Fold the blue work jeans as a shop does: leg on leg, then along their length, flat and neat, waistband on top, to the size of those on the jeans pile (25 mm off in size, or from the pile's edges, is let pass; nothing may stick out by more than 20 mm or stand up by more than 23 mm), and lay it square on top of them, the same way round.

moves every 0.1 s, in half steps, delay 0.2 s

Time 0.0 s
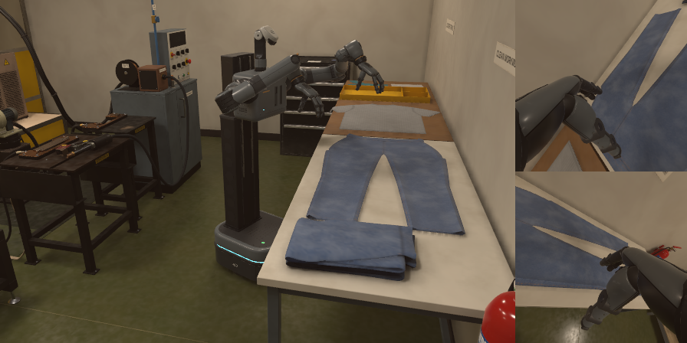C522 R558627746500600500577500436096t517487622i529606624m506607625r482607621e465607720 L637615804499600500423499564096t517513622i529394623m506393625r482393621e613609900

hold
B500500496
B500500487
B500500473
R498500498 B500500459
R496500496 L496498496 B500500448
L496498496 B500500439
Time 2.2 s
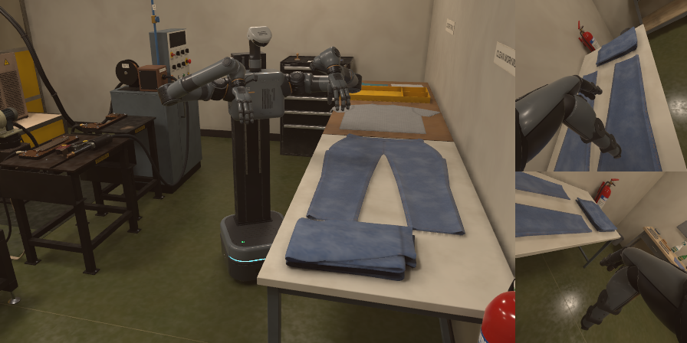C522 R484626726500600500524500403096t517487622i529606624m506607625r482607621e395607760 L583614726500600500476499597096t517513622i529394623m506393625r482393621e621609817

L500504492 B536500500
R500502494 B545500500
B552500500
B558500500
B563500500
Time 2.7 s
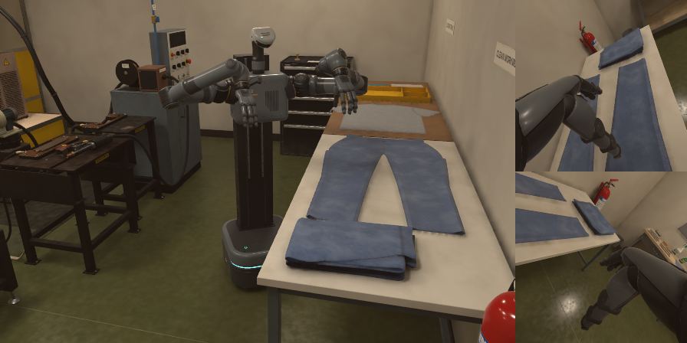C522 R490627705500600500524500403096t517487622i529606624m506607625r482607621e400607739 L588615705500600501476499597096t517513622i529394623m506393625r482393621e626609797

B565500501
B567500501
B569500501
B568500500
B565500500
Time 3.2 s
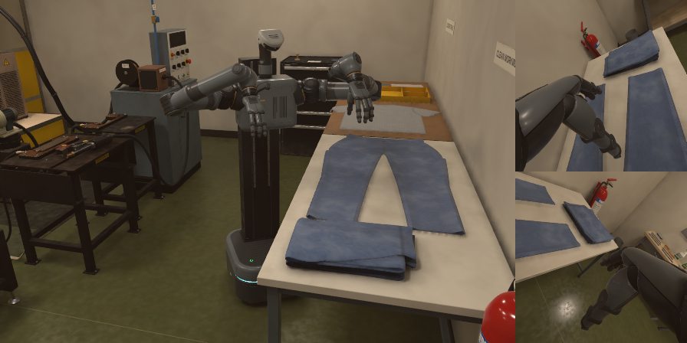C522 R499627671500600500524500403096t517487622i529606624m506607625r482607621e409607704 L597615671500600501476499597096t517513622i529394623m506393625r482393621e634609763

B561500500
B556500501
B549500501
B542500500
B534500500
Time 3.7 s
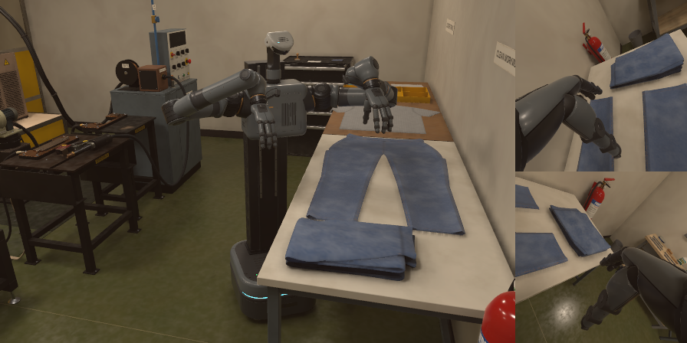C522 R507627639500600500524500403096t517487622i529606623m506607625r482607621e416607673 L605615639500600501476499597096t517513622i529394623m506393625r482393621e642609732

B525500500
B515500500
B506500501
B501500505
B499500514
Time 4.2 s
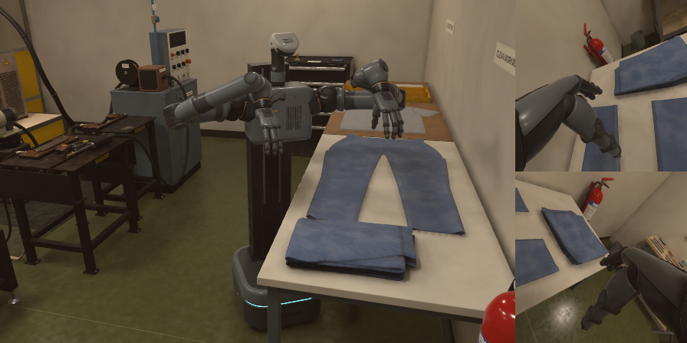C522 R510627627500600500524500403096t517487622i529606623m506607625r482607621e419607661 L608615627500600501476499597096t517513622i529394623m506393625r482393621e645609720

B499500524
L504502500 B500500534
R504500498 B500500542
R504500500 B500500550
B500500557
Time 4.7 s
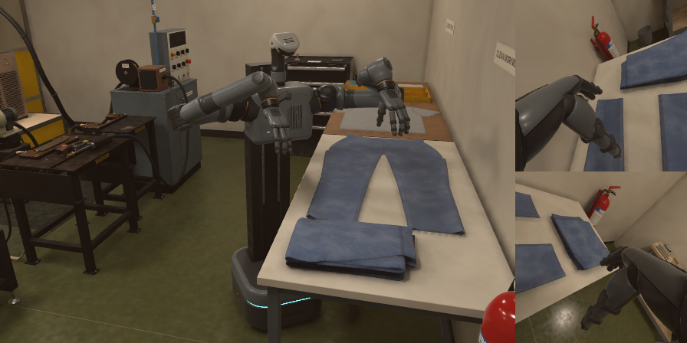C522 R521627627500600500533500406096t517487622i529606623m506607625r482607621e428607653 L619615637500600501466499594096t517513622i529394623m506393625r482393621e647609733

L502498502 B500500563
B500500568
L502500502 B500500573
B500500577
R502498502 B500500580
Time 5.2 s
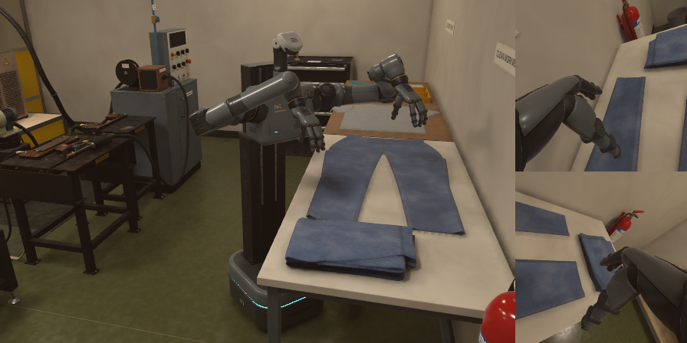C522 R551627632500600500555500417096t517487622i529606623m506607625r482607621e454607634 L643615666499600501445499583096t517513622i529394623m506393625r482393621e647609765

B500500583
B500500583
B500500582
B500500580
R498500500 B500500577
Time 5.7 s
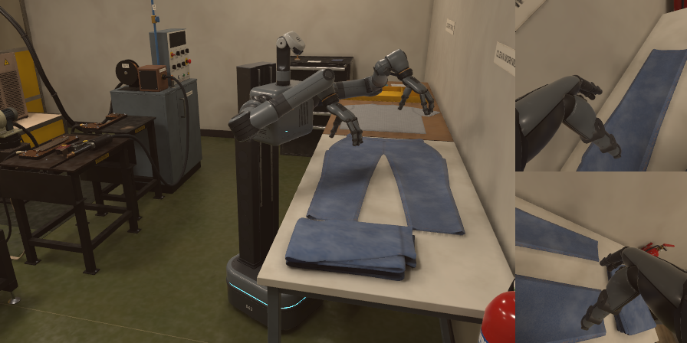C522 R585627648500600500578500437096t517487622i529606623m506607625r482607621e493607621 L663615708499600500422499563096t517513622i529394623m506393625r482393621e636609804

B500500573
B500500569
B500500563
B500500556
B500500549
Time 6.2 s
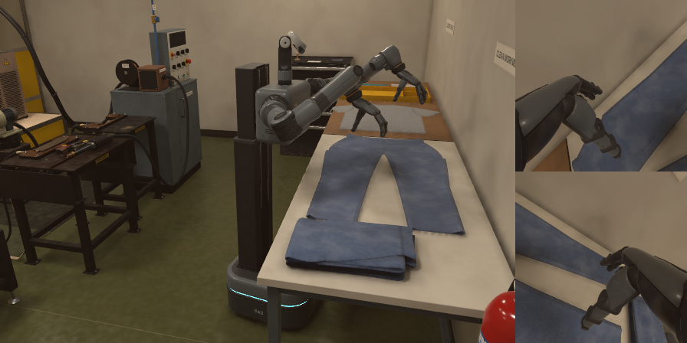C522 R609627670500600500592500460096t517487622i529606623m506607625r482607621e528607619 L669615749499600500408499540096t517513622i529394623m506393625r482393621e617609834

R498500498 L498498498 B500500540
B500500532
R498500498 L500500496 B500500523
R498500498 B500500514
L500500496
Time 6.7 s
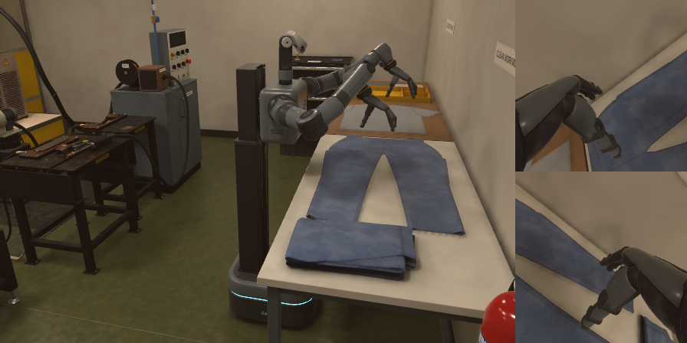C522 R620627684500600500597500474096t517487622i529606623m506607625r482607621e546607622 L667615770499600500403499526096t517513622i529394623m506393625r482393621e604609848

R498500498
hold
hold
hold
L502504502r500501500
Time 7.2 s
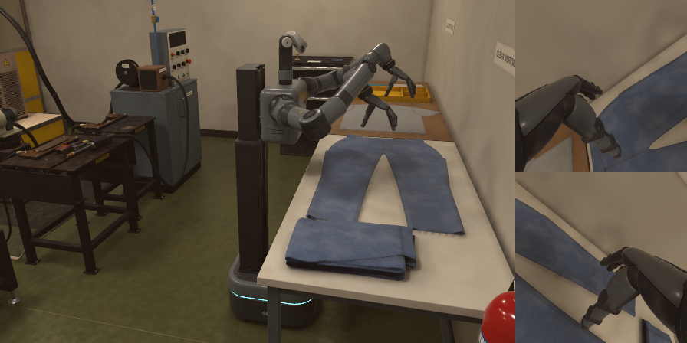C522 R620627685500600500597500475096t517487622i529606623m506607625r482607621e547607622 L667615771499600500403499525096t517513622i529394623m506393625r482393621e604609848

L517520511500496500500t500498500i500501500m500501500r500503500
L533540520500494500500t500492502i500504501m500503500r500505500
L539550524500492500500t500496501m500505500
L541550526500492500500t500496501i500505501m500502500
L541550526500492500500i500503500r500503500
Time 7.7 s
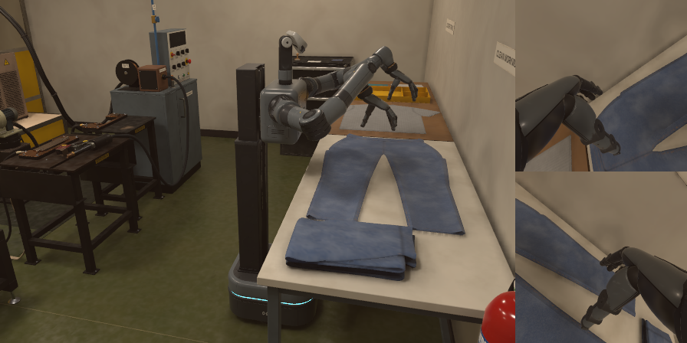C522 R620627685500600500597500475096t517487622i529606623m506607625r482607621e547607622 L673622775499600500402499521094t517507623i529397624m506396625r482398621e603611849

L539550524500492498500t500493501i500504501m500501500r500505500
L539550524500492498500t500497500i500502500m500502500r500502500
L541550524500492500500t500496500i500505500m500505500r500505500
L541548524500492500500m500505500
L541548524500492498500t500496500i500504500m500505500r500505500
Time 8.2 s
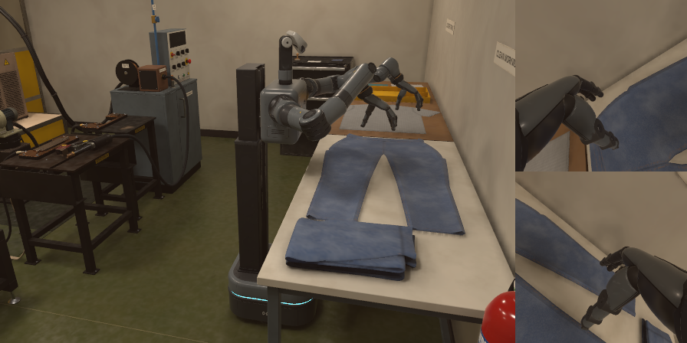C522 R620627685500600500597500475096t517487622i529606623m506607625r482607621e547607622 L684636782499600500401499514084t517502624i528404625m506399625r483402621e602616850

L539550524500492498500i500503500m500505500r500504500
L539550524500492500500t500496500i500505500m500505500r500505500
L539550526500492500500t500497500m500505500
L539548524500492498500t500496500i500504500m500505500r500505500
L539548524500492498500t499496500i500503500m500505500
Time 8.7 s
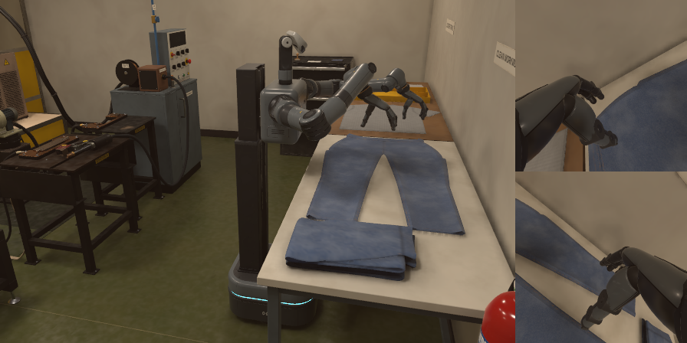C522 R620627685500600500597500475096t517487622i529606623m506607625r482607621e547607622 L695649789499600500400499506071t517497624i527411625m506407624r484410621e603622848

L541550524500492498500t499496500i500505500m500505500r500505500
L541550526500492498500t500496500m500505500
L539550526500492500500t500497500i500505500m500505500r500505500
L539548524500492500500t500497500m500505500e509512484
L539548522500492498500t500496500i500505500m500505500r500505500
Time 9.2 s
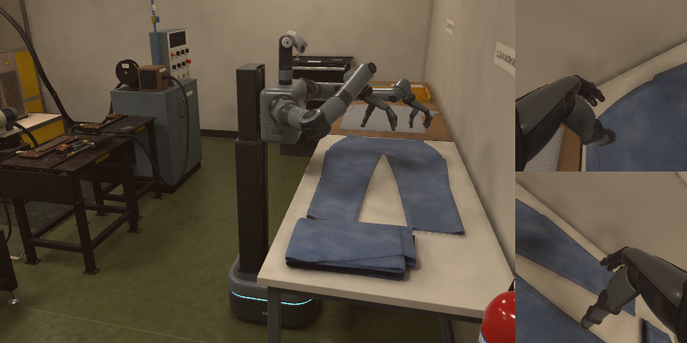C522 R620627685500600500597500475096t517487622i529606623m506607625r482607621e547607622 L705663796499600500400499499058t517491624i527417625m506415625r484417621e605627844

L541546524500492498500m500505500
L537544524500492498500t500496500m500503500
L523528515t500498500i500502500m500501500
Lt500492499i500505499m500502499
Lt500499500i500501500m500501500
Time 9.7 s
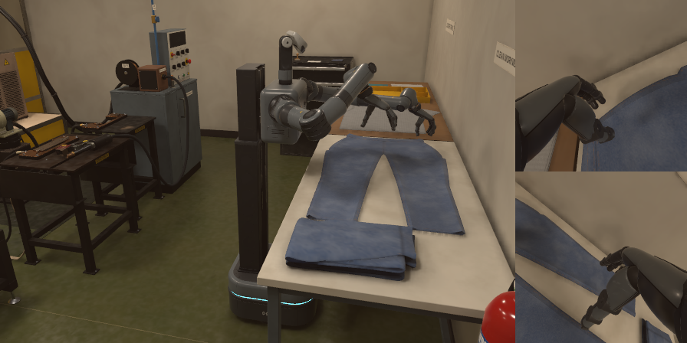C522 R620627685500600500597500475096t517487622i529606623m506607625r482607621e547607622 L715675802499600500400499492048t517486624i526422625m506421625r485421621e608631839

Li500498500m500500501
Lm500499500
Lt500501500
hold
R498502504504500500500
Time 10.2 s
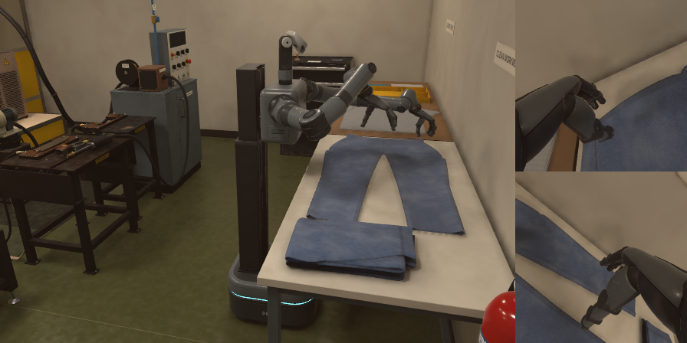C522 R620627685500600500597500475096t517487622i529606623m506607625r482607621e547607622 L715675802500600500400500492047t517485624i526422625m506422624r485421621e608631839

R497508512512500503500e494504498
R495514522520502505500e492500498
R494518532528504508500e488498495
R492520540538506508500e484506495
R487518545547508513500e480510495
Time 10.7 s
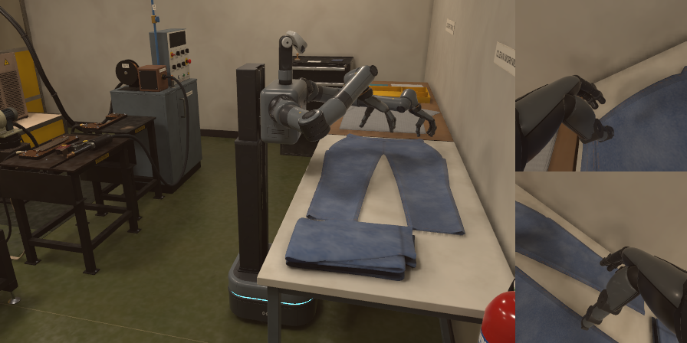C522 R619629690496599514596507474096t517487622i529606623m506607625r482607621e546607621 L715675802500600500400500492047t517485624i526422625m506421624r485421621e608631839

R487512551555514515500e478506495
R489506555563520520500e476504495
R493498558573526524500e468500492 L500500500
R501482552580534529500e468502494
R514466543588544535500e466504492
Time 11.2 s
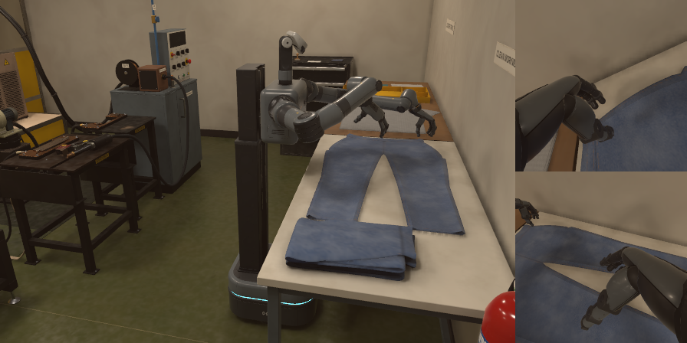C522 R616631706488576564588538471096t517487622i529606623m506607625r482607621e540608620 L715675802500600500400500492047t517485624i526422625m506421624r485421621e608631839

R530452528596554540500e466506494
R550438505600562544500e466504494
R567430478603568548500e468504494
R583426449609572552500e472506496
R595430417613574555500e478508499
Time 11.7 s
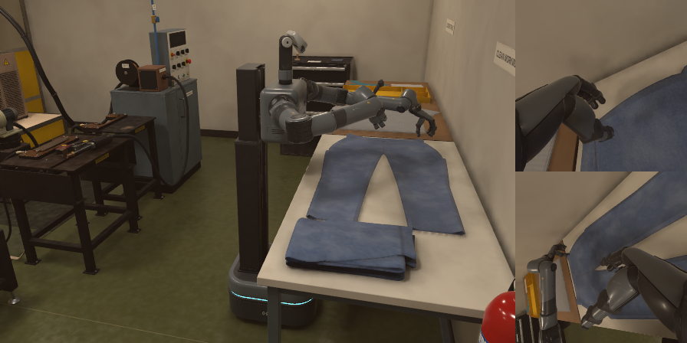C522 R627614712521498598552585491096t517487622i529606623m506607625r482607621e532609618 L715675802500600500400500492047t517485624i526422625m506421624r485421621e608630839

R599438390617576555500e482512499
R596450367619574555500e488514497
R587470349621572555500
R575492338623570551500
R560514333621570549500
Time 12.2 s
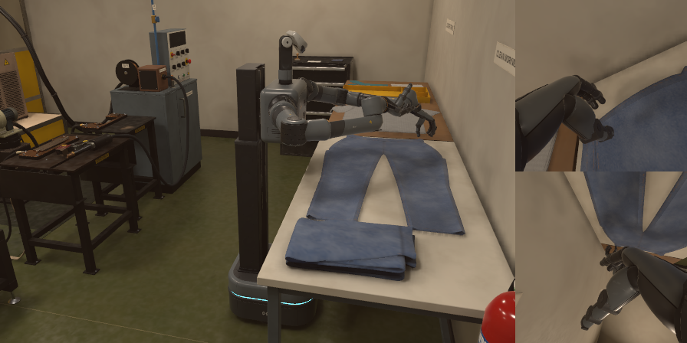C522 R655598678585453523524574563096t517487622i529606623m506607625r482607621e528612618 L715675802500600500400500492047t517485624i526421625m506421624r485421621e608631839

R544540330619570547500e502514500
R526556333618570543500e506518500
R509574344614570539500
R494580359606568536500
R481582379600566532500
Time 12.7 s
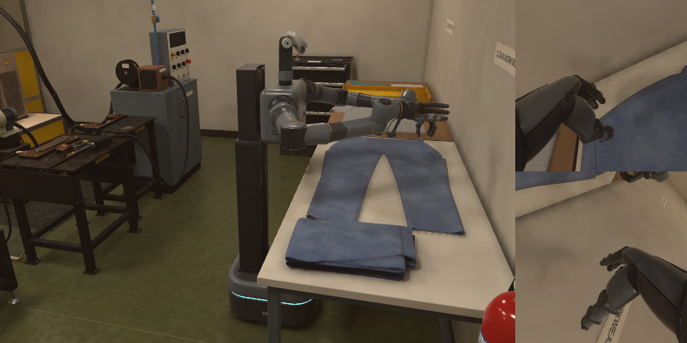C522 R665612630579517441560500580096t517487622i529606623m506607625r482607621e529616618 L715675802500600500400500492047t517485624i526421625m506421624r485421621e608631839

R472580400592564529500
R464576422584560529500
R461568444579556527500
R460558462571550524500
R461550476561544522500
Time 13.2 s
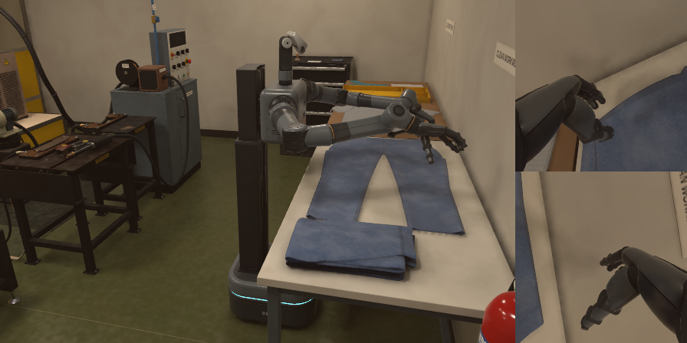C522 R655636606530583453595477520096t517487622i529606623m506607625r482607621e530617618 L715675802500600500400500492047t517485624i526421625m506421624r485421621e608631839

R467540486551538519500
R472532494543530519500
R476524499535524516500
R482516501525518511500
R486510501518512507500
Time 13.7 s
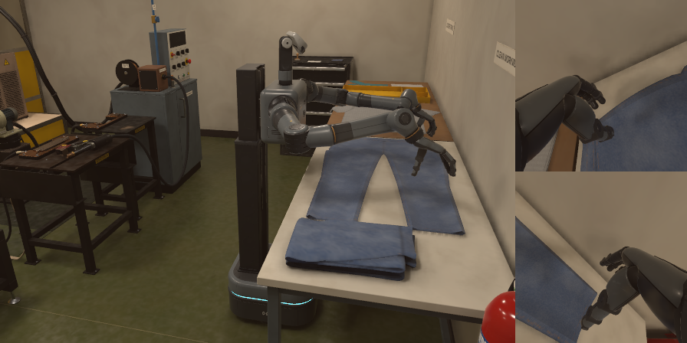C522 R646647603504600492598495479096t517487622i529606623m506607625r482607621e532618619 L715675802500600500400500492047t517485624i526421625m506421624r485421621e608631839

R492504502510506503500
hold
R500500500
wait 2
R514514493t500503501i500497501m500497500r500497500 L500502500
R529528484500500502500t500506502m500498500r501494500 L500506500
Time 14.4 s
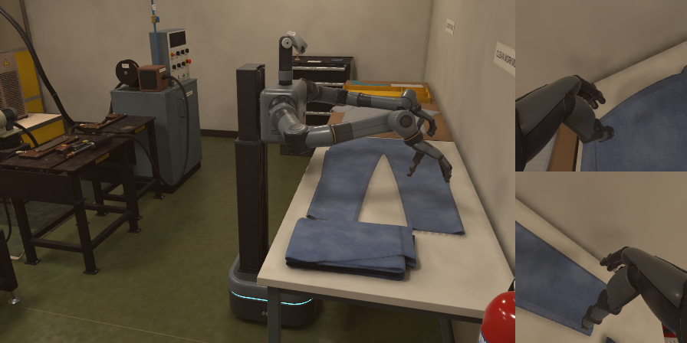C522 R644649604500600500596500473096t517487622i529606623m506607625r482607621e532618619 L715675802500600500400500492047t517485624i526421625m506421624r485421621e608631839

R535534482t500502500i500499500m500498500r500498500 L500508500
R533534484t500505501i500495501m500495500r500495500 L500508500
R529532484t500504500i499494500r500495500 L500506500
R527530484t500507500i499494500m500495500 L500506500
R527530486i500496500m500495500r500495500 L500506500
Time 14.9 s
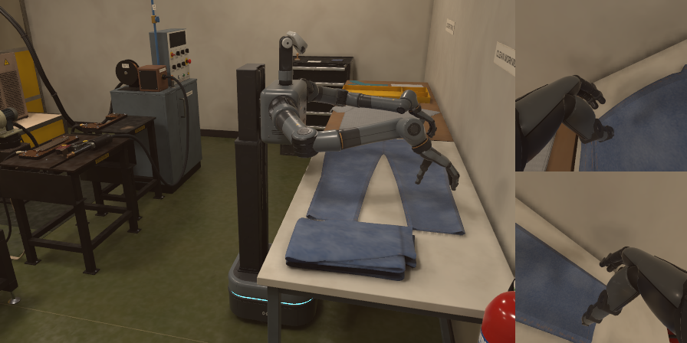C522 R651656600499600500596501473092t517493623i529601625m506602625r483600621e542624621 L715677802500600500400500492047t517485624i526421625m506421624r485421621e608632839

R527530486t500506500i500495500m500495500r500495500 L500508500
R525528485i500495500m500495500r500495500 L500508500
R523528487t500506500i500495500m500495500r500495500 L500506500
R521526489i500495500m500495500r500495500 L500506500
R519526489t500506500i500495500m500495500r500495500 L498506500
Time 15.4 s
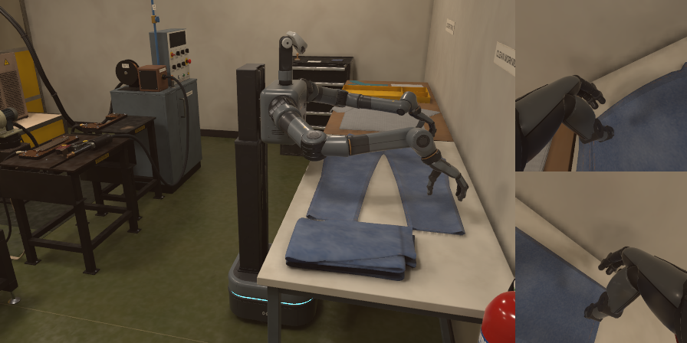C522 R658664596499600500596501473075t517502623i528592625m506594624r483593621e550627625 L715678802500600500400500492047t517485624i526421625m506421624r485421621e608633838

R517524491i500495500m500495500r500495500 L500506500
R516524493t499506500i500495500m500495500r500495500 L500506500
R512524493i500495500m500495500r500495500 L500506500
R510524495t500505500i500495500m500495500r500495500 L500508500
R508522496t500504500i500495500m500495500r500495500 L500508500
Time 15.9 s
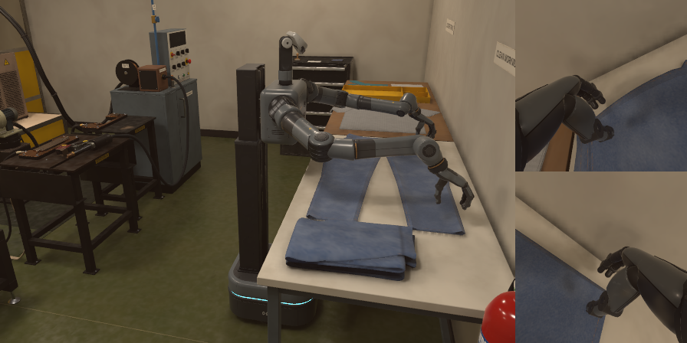C522 R663672593499600500596501473059t517510623i527584625m506586624r484584621e556630628 L715680802500600500400500492047t517485624i526421625m506421624r485421621e608633838

R504520496t500503500m500495500 L498506500
R502520496t500505500i500497500m500498500 L498506500
R502520500t501512499i500494499m500497499 L500506500
R502520500t500501500i500499500m500499500 L500508500
R502518498t500496500i500502500m500499500 L500508500
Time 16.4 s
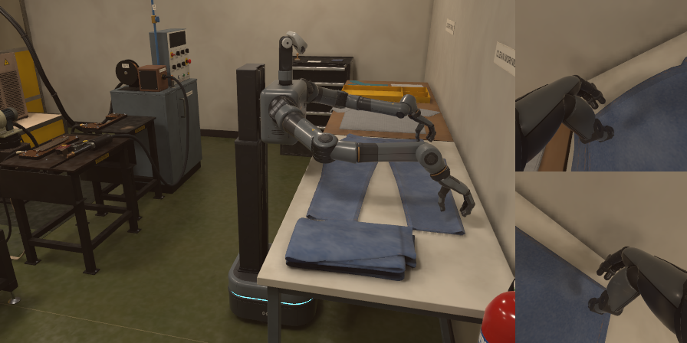C522 R665677592500600500596500473046t517517623i526577625m506580625r485579621e558632630 L715682802500600500400500492047t517485624i526421625m506421624r485421621e608634838

R502518498 L500508502
R502516500 L500506502
R500516500 L500506500
R500516500 L500506500
R500516500 L498506500
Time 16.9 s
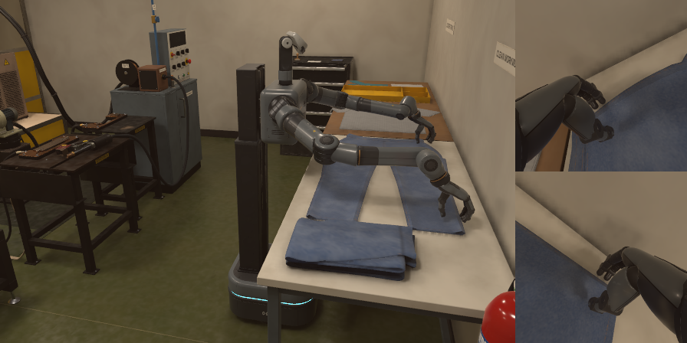C522 R666682592500600500596500473046t517515623i526578624m506579624r485579621e559633631 L715684802500600500400500492047t517485624i526421625m506421624r485421621e608635837

R500514500 L498506500
L500504500
hold
hold
hold
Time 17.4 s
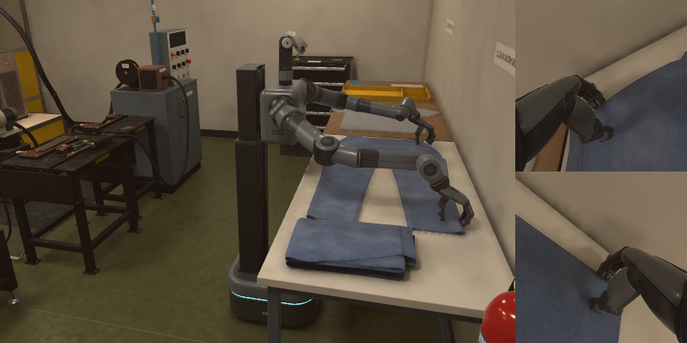C522 R666686592500600500596500473047t517515623i526578624m506579624r485579621e560634631 L715686802500600500400500492047t517485624i526421625m506421624r485421621e608636837

R498504500 L500504500
R500510500 L500508500
R500508500
L500502500
hold
hold
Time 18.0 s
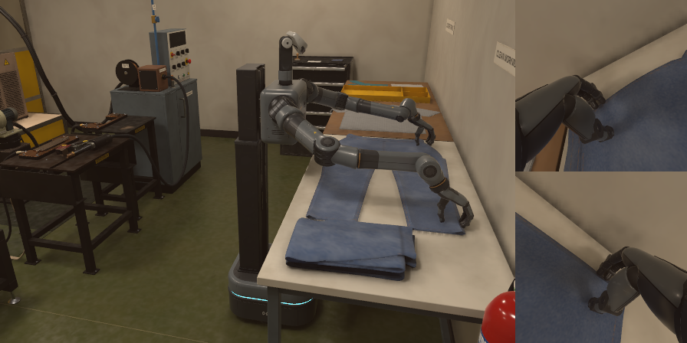C522 R666687592500600500596500473047t517515623i526578624m506579624r485579621e560635632 L715687802500600500400500492047t517485624i526421625m506421624r485421621e608636837

hold
R500502500 L500504500
R500506500 L500506500
hold
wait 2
L500502500
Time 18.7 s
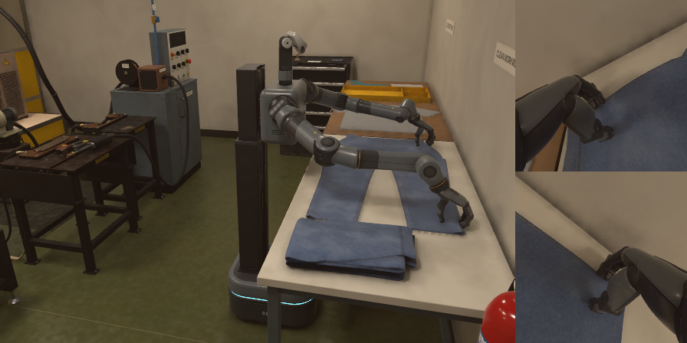C522 R666687592500600500596500473047t517515623i526578624m506579624r485579621e560635632 L715688802500600500400500492047t517485624i526421625m506421624r485421621e608636837

L500504500
Rt500500501 L500504500
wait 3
L500502498
L500504498
L500504500
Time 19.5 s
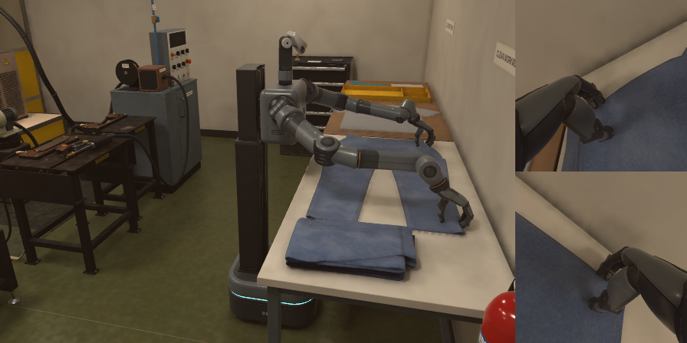C522 R666687592500600500596500473046t517515624i526578624m506579624r485579621e560635632 L715688802500600500400500492047t517485624i526421625m506421624r485421621e607637837

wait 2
R498504500t500502499i500499500r500496500 L498504500t500497500i500501500r500504500
R496504500t500509499i500496500m500498500r501494500 L496504500t501490499i500505500m500502500r500505500
R496504500t501518497i499491499m500495499 L496504500t502481497i499510499m500505500
R496504500t502527493i499485497m500492498r500497500 L496504500t503471493i499516497m500509499r500503500
R496504500t502527491i499484496m500490498r500496500 L498502500t502473492i499516496m500510498r500505500
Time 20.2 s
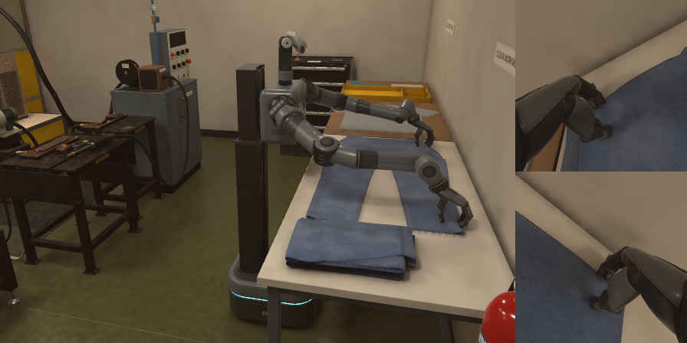C522 R665687592500600500596500473036t517523623i526574624m506577624r485574621e559635632 L714689802500600500400500492035t517477623i526427624m506424624r485426621e607637837

Rt502516495i499489498m500492499r501494500 L498502500t501483495i499510498m500508499r501507500e498492504
R496500502t500503500i500495500m500495500r501494500 L496500500t500498500i500503500r501507500
R494500502t499496503i500498501m500497501r501494500 L494498500t500504503i500501501m500503501r501506500
R494500502t499494504i500500501r500495500 L494500500t499508503i500499501m500501501r500502500
Rt499494503r500496500 L496500500t499512504i500496502m500500501
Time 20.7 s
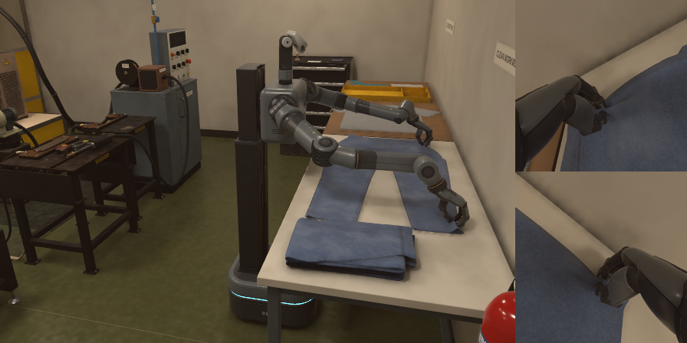C522 R664688592500600500596500473003t518543618i525561623m506566623r486566621e558635631 L713689802500600500400500492003t518457619i525439622m506434623r486435621e606636838

R496500500t500494503i500502501m500500501r500499500 L496502500t499514504i500494502m500499501r500498500
R496500502t499492502i500502501m500500501r500501500 L494502500t499509503i500497502m500501501r500500499
R496502502t499491502i500503501r500502500 L494502500t499506502i500498501r500501500
R496502502t499494502i500500501m500498501r500499500 L496504500t499501501i500501500m500503500r500503500
R496502502t500499501m500500501r500496500 L496504500t500497499i500502499m500502499r501506500
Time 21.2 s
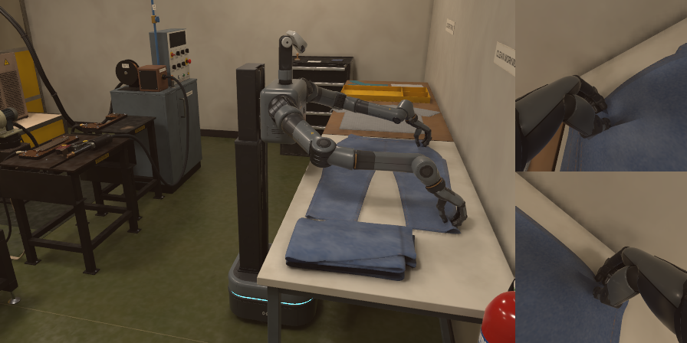C522 R663687592500600500596500473014t517534622i525563624m506565624r486564621e556635630 L712688801500600500400500492018t517470624i525436625m506434625r486435621e606636839

R494504500t501507499i500496499m500499499 L494504500t501490498i500505499m500503499r501506500
R494504500t501515495i499491497m500495498r500496500 L494504500t501485495i499509498m500504498
R496504502t502521493i499488496m500493498 L496504500t502480492i499512496m500506497
R496502502t502520492i499489496m500493498 L496502500t503478490i499513495m500507497r500502500
Rt503520491i499487495m500494498r500498500 L494502500t503480491i499513495m500506498
